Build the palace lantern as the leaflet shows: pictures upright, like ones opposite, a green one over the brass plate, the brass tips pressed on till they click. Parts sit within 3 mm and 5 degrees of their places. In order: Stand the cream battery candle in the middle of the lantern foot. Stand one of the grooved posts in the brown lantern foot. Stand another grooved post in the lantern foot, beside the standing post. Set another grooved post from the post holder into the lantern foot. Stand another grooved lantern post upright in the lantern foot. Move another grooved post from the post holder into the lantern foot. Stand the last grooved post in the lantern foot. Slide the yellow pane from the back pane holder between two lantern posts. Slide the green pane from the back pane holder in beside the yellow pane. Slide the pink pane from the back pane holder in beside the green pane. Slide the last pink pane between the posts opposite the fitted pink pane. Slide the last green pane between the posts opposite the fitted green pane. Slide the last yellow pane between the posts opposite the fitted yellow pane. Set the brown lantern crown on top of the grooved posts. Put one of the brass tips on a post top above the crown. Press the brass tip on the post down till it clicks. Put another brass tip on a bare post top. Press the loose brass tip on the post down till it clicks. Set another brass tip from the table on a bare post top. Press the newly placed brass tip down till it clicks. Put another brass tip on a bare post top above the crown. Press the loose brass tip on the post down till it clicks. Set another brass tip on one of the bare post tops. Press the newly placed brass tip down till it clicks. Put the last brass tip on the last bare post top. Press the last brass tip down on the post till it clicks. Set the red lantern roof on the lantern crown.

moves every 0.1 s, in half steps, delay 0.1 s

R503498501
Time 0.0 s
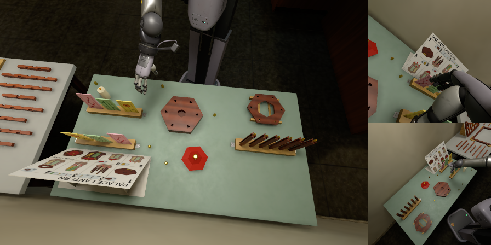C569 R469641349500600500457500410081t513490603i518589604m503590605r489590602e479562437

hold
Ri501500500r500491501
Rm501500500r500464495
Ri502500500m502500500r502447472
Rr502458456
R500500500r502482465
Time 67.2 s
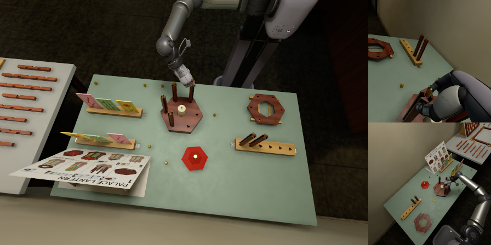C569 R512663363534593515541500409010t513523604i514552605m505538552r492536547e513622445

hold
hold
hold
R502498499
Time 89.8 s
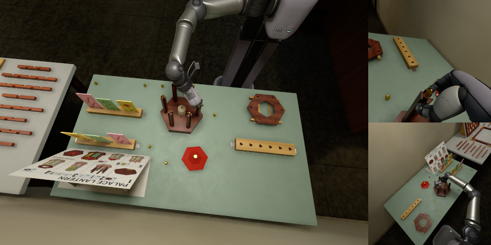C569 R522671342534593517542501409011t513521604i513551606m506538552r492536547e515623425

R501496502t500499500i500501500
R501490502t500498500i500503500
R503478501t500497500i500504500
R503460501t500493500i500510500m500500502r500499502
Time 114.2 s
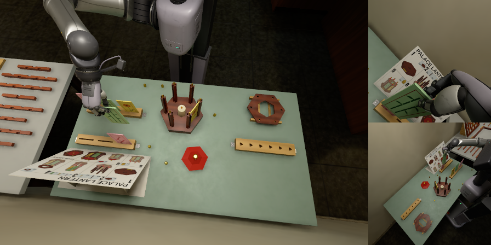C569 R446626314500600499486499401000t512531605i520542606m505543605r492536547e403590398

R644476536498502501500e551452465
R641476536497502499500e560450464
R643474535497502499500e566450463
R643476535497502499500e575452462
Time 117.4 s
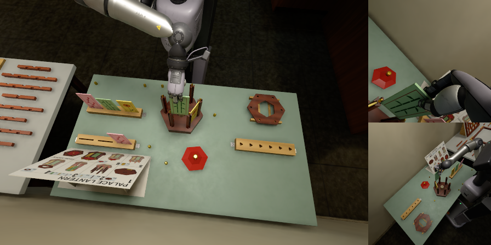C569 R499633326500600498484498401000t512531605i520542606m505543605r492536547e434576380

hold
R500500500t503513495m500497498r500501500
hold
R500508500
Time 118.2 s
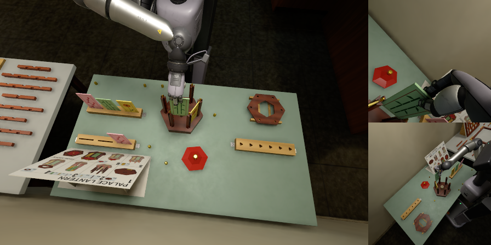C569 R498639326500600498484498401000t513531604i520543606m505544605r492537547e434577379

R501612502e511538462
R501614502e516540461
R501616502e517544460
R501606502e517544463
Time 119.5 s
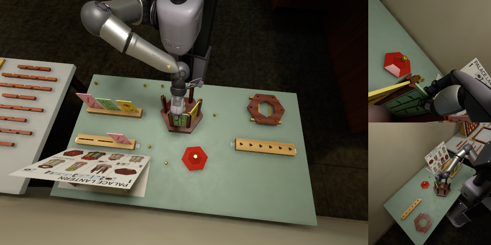C569 R498671326499600498485498401002t512530605i520543606m506545605r492537547e439590368

R500498500t500500501i500499500m500499500
Rt500499500i500501500m500502500
R501492502t500498500i500503500m500503500
R501480502t500497499i500505500m500504500
R501462502t501493499i501513499m500509500r500499502
R500440500t501485499i500522498m500514500r500499504
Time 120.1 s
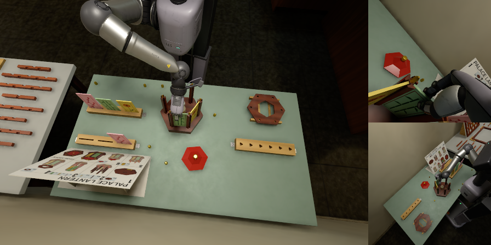C569 R498668326499600498485498401014t513525604i520549606m506552605r492536548e439588369

R494424499t500490500i500516499r500499504e478468528
R467420490498498501500r500499505e455470538
R436430481r500499504e432480546
R402460472498498501500t500501500r500499504
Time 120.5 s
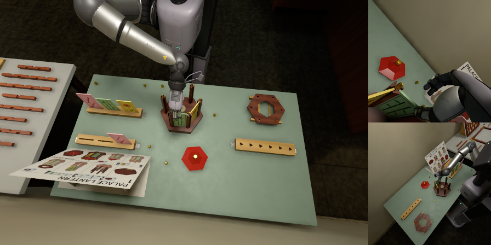C569 R495658325499600498485497401033t512516604i520562606m506561605r492535553e433584374

R381488466497498499500
R372512463
R369522462497496499500
R368524463e417536548
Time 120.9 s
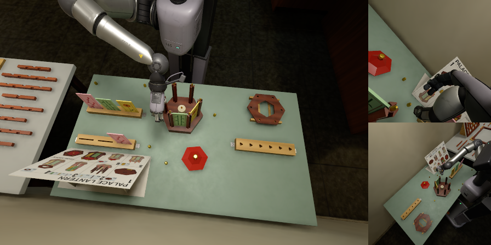C569 R476657319500600496486496401032t513517604i520562606m506561605r492534555e419586382

R368526463e422540549
R368526463498498501500e430540547
R367526462498498501500e441538545
R367524462498498501500e449536542
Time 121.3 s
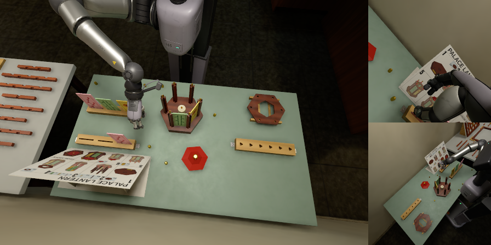C569 R455661313500600496488496401032t513517604i520562606m506561605r492534555e408592389

R369524462498498501500
R376526465498498501500
R387528468498498501500
R418532476498498501500
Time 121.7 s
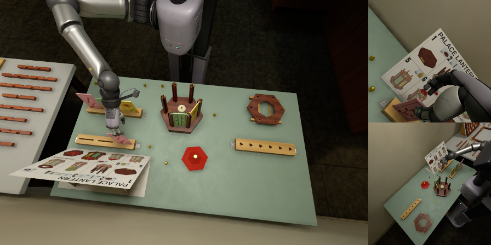C569 R434666308500600495489495401032t513517604i520562606m506561605r492534555e402597394

R451534486
R480528494
hold
hold
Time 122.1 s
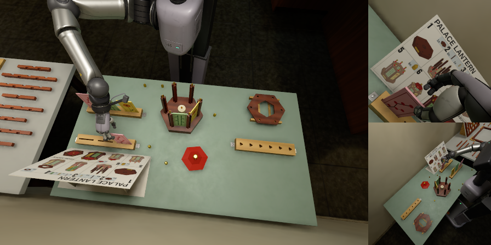C569 R428670306499600495490495401032t513517604i520562606m506561605r492534555e400600395

hold
hold
R503508501t500503500i500495499m500496500
R503518498498500501500t500504500i500494499m500495500
R503532498i500495500m500495500
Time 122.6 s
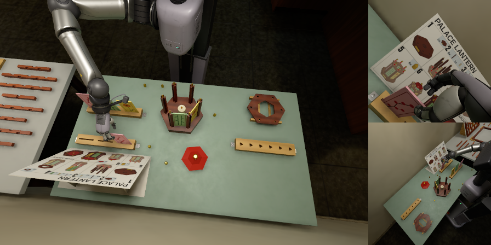C569 R428672306499600495490495401026t513519604i520558605m506558605r492534555e400600394

R502538496t500503500i500496500m500495500
R503538498t500503500i500496500m500495500
R503532498i500496500m500495500
R504520500t500503500i500496500m500495500
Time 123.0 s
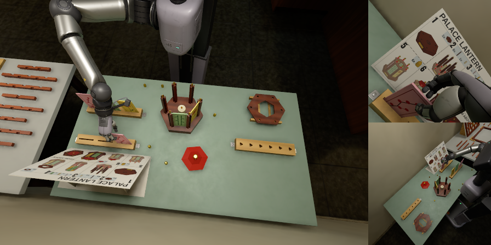C569 R428677305499600494490494401018t513523604i520554605m506552605r492534555e401603392

R503512501t500503500i500496500m500495500
Rt500503500i500496500m500495500
Rt500504500i500496500m500495500
Ri500495500m500495500
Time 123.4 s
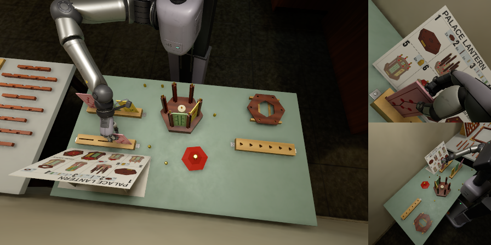C569 R428679305499600494490494401007t513527604i520548605m506545605r492534555e401604392

Rt500504500i500495500m500496500
Rt500504500i500495500
Rt500501500
Rt500503499i499499499m499497498
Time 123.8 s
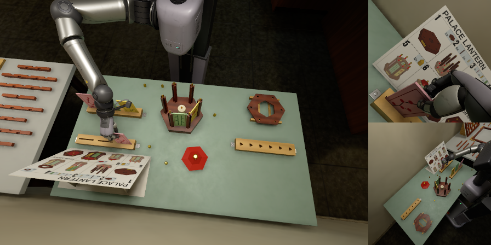C569 R428679305499600494490494401002t513529605i520544606m506543606r492534555e401604392

R503496501t500507497i499498498m499495497r500500498
R503482501t501511496i499497498m499494497
R503466501t501510497r500500497e498490511
R503452501500496500500
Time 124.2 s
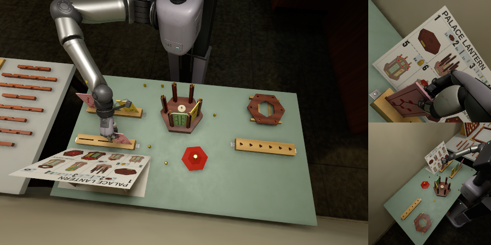C569 R428676305499600494490494401000t513530604i520543604m505543605r492534553e401603392

R504446502500492500500m500494497r500500498
R510442505500482500500r500500498
R518440510500470500500r500500498
R532442517500460500500
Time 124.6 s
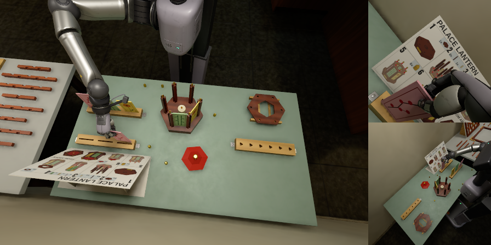C569 R429669306500600494497494400000t513530604i520543605m506542605r492534551e400600395

R542446525500452500500t500509497i499496499r500500498
R552448529500450500500
R553450531500448500500
R555450531500446500500r500501498
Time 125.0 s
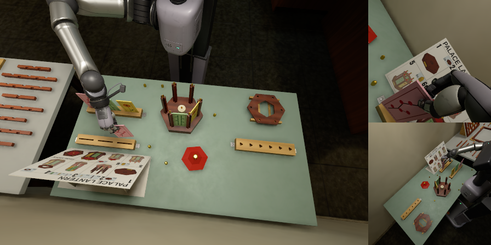C569 R437660310501600494527494404000t513530604i520543605m506542605r492534549e399597399

R555450531500446500500
R555450531500446500500
R555452531501446502500
R555452531501446502500r500501500e494514499
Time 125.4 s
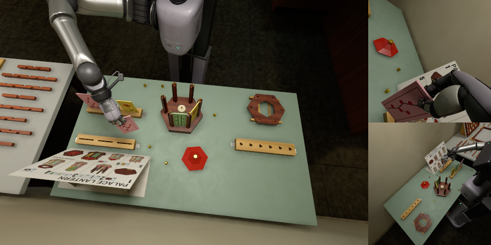C569 R444653314502600495550495413000t513530604i520543605m506542605r492535547e398598401

R555450531500446500500
R555450531500446500500
R555450534500446500500
R556450533500446500500
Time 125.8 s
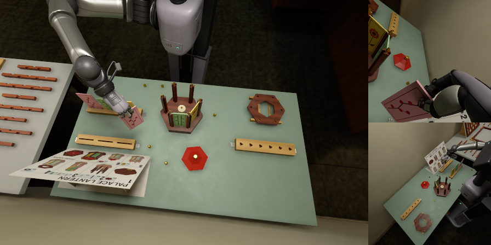C569 R453645320503600496575495434000t513530604i520543605m506542605r492536547e397600400

R556452533500448500500
R555452531500448500500
R555452531501448502500
R555452531501446502500
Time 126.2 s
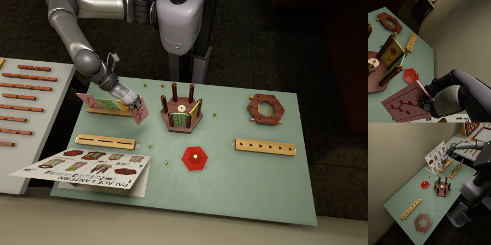C569 R461638325504600497591495458000t513530604i520543605m506542605r492536547e399599397

R555450531501446502500
R555452531500446500500e522496464
R555450531500448500500e526496462
R556452533500448500500
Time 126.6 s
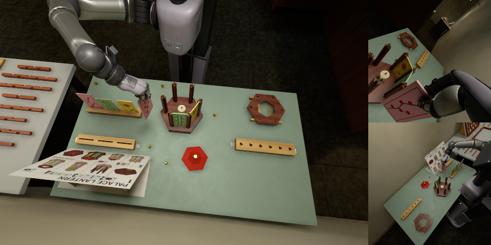C569 R470630329504600499599496486000t513530604i520543605m506542605r492536547e403598392

R555450531500448500500
R556452533501448502500
R556452533501448502500
R554458532501448502500
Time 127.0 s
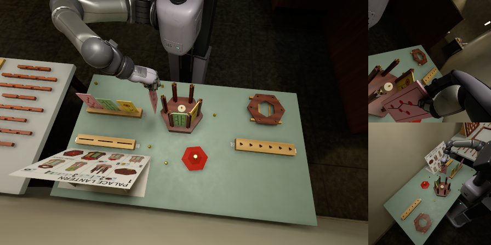C569 R477624334504600500599496510000t513530604i520543605m506542605r492536547e408596385

R552468529500452500500
R537490521500462500500
R523510514500474500500
R510520505
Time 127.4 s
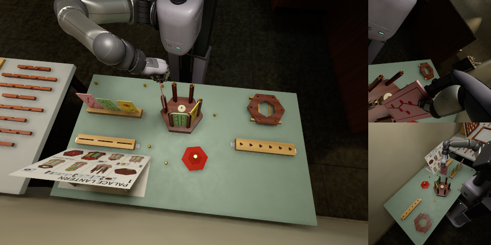C569 R483621338503600501594497533000t513530604i520543605m506542605r492536547e414594381

R504522502
R503518501
R503512501
Rt499509497i499497499
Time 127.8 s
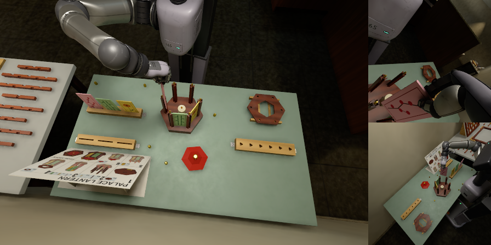C569 R484624338503600501594496535000t513530604i520543605m506542605r492536547e414596380

hold
hold
R501500502
hold
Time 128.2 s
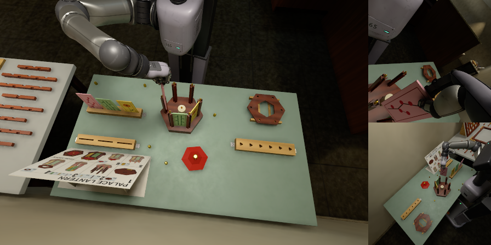C569 R484624338503600501594497535000t513530604i520544605m506542605r492536547e413596380

hold
R503500501
hold
hold
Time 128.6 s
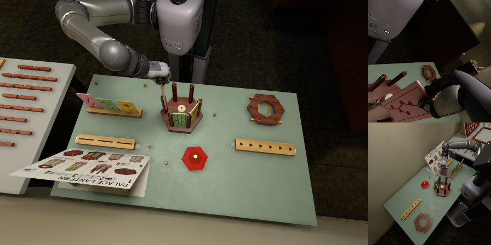C569 R484624338503600501594497535000t513530604i520544605m506542605r492536547e413596380

R504500502
hold
hold
hold
R503500501502494499500
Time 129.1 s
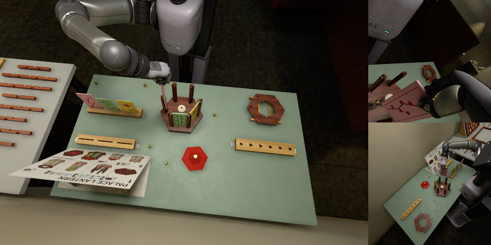C569 R484625338503600501594497535000t513530604i520544605m506542605r492536547e413596380

R503502501502490499500
R504504500503486498500
R504504500503484498500
R504504500504484500500
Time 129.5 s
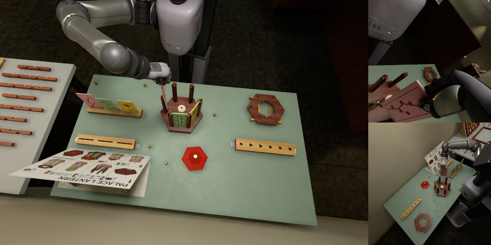C569 R484625338504600503591495541000t513530604i520544605m506542605r492536547e414597378

R502504499504484500500
R503504501503484501500
R503506501502486499500
R503514501502490499500
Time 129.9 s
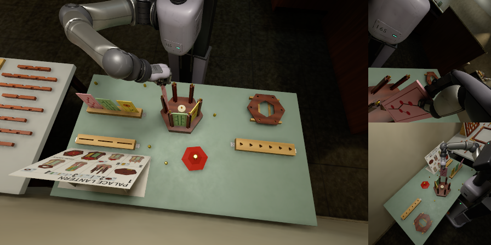C569 R484626338504600505587494548000t513530604i520544605m506542605r492536547e416598376

R503522501
R501530502e496520493
R501532502
R501528502
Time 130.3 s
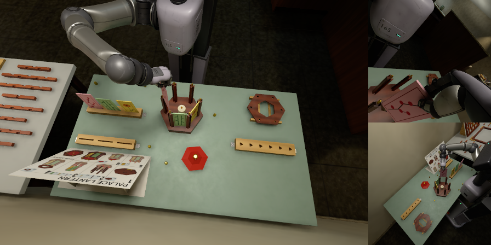C569 R484631338505600506586493550000t513530604i520544605m506542605r492536547e416600375

R503522501
R503514501
hold
hold
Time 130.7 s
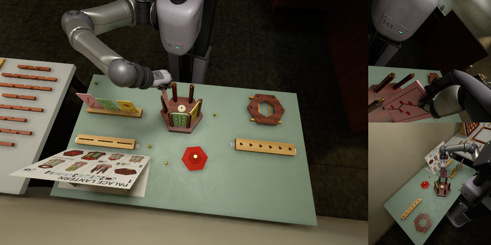C569 R484633338505600505586493550000t513530604i520544605m506542605r492536547e415602375

hold
hold
hold
hold
R501498502
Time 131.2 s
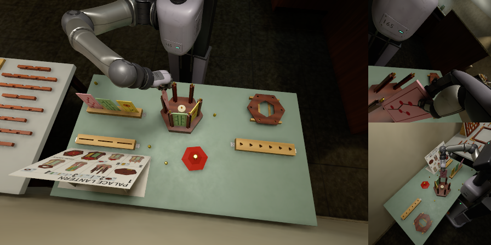C569 R484633338505600506586493550000t513530604i520544605m506542605r492536547e415602375

hold
hold
R501514502
R501534502
R501566502
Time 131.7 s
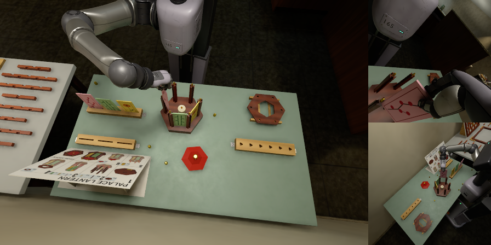C569 R484636338504600506586493550000t513530604i520544605m506542605r492536547e415602375

R503588501
R503604501
R503612501e490554495
R501614502
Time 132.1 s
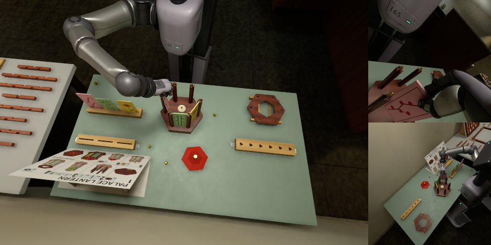C569 R484650338505600506586493550000t513530604i520544605m506542605r492536547e413608375

R501612502
R501596502
R501578502500498500500
R503556501
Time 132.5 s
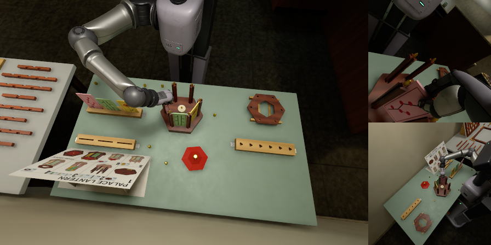C569 R484666338505600506586493550000t513530604i520544605m506542605r492536547e413616374

R503542501
hold
R501512502
hold
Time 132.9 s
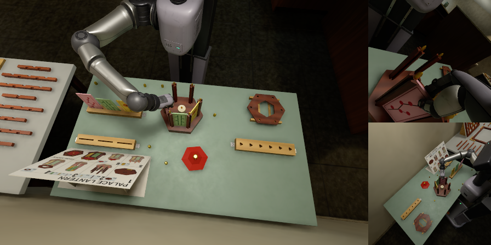C569 R484672338505600506586493551000t513530604i520544605m506542605r492536547e413618373

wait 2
R503498501t499504498i500499499m499497498
Rt501500500i500499500m500499500
R503494501t500499500i500502500m500502500
R503490501t500498500i500503500m500503500
R503476501t500497500i500504500m500504500
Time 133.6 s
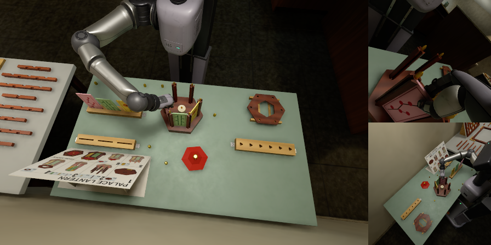C569 R484671338505600506586493551004t513528604i520545605m506544605r492536547e413618373

R501458502t500492500i500510500m500512500r500499502
R498434501t500487500i500515500m500517500r500499504e494474509
R490418504t499491500r500498505e490468514
R459420510t499496500r500499505e473472529
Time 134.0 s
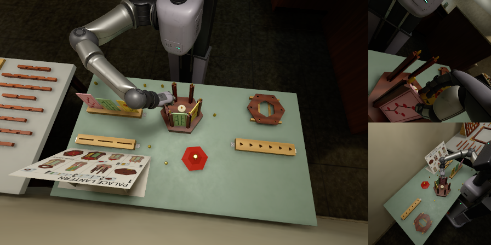C569 R484663338505600506586493551029t513518604i520559605m506559605r492535551e413615374

R424434515500502500500r500499504e456476547
R399462519500508500500e441490564
R391484519500518500500e436500574
R401500520500530500500r500500501
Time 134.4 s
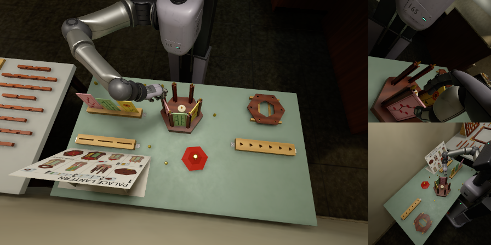C569 R468655341505600505588493546032t512517604i520561605m506562605r492534555e405612383

R415508516500540500500
R426510514500546500500
R430510513500550500500
R430508513501552502500
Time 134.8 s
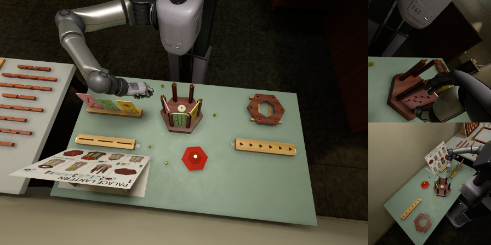C569 R457656342507600504596493527032t512517604i520561605m506562605r492534555e396613395

R430508513499552503500
R432508512499552503500
R433508514498552501500
R432508512500552500500
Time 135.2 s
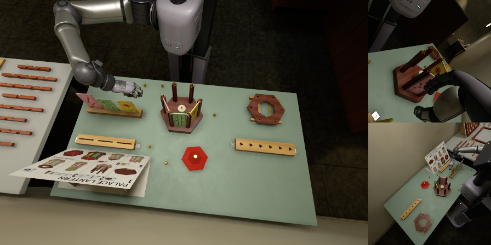C569 R446658344506600502600494498032t512517604i520561605m506562605r492534555e391614409

R430508513500552500500
R430508513500550500500
R432508512500550500500
R432508512498552501500
